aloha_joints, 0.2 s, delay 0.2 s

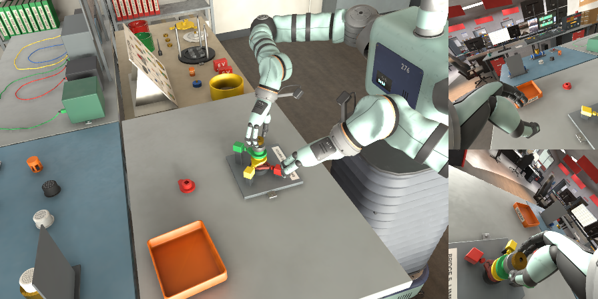R joints 80 51 -67 117 81 -80 75, 473 -43 128, -1 -1 -100, 83 56 -1, 34, tips 12 16 104, 20 62 105, 5 63 105. L joints 62 84 -37 127 94 -76 105, 477 204 241, 8 -46 -88, -98 -18 0, 42, tips 13 -12 104, 20 -66 105, 5 -66 105. Torso joints 252. Base. Camera 736 682 754, -16 -74 -65, -96 27 -7
[1.084, 1.464, -0.645, 2.224, 1.642, -1.331, 1.835, 0.52, 0.013, -0.012, 0.104, 0.020, -0.066, 0.105, 0.005, -0.066, 0.105, 1.403, 0.895, -1.168, 2.037, 1.419, -1.388, 1.310, 0.42, 0.012, 0.016, 0.104, 0.020, 0.062, 0.105, 0.005, 0.063, 0.105, 0.252, 0.000, 0.000, 0.000]

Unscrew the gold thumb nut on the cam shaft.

[1.084, 1.464, -0.645, 2.225, 1.642, -1.331, 1.836, 0.52, 0.013, -0.012, 0.104, 0.020, -0.067, 0.105, 0.005, -0.067, 0.105, 1.678, 0.695, -1.424, 1.968, 1.679, -2.007, 2.600, 0.36, 0.013, 0.019, 0.105, 0.020, 0.059, 0.106, 0.005, 0.059, 0.105, 0.252, 0.000, 0.000, 0.000]
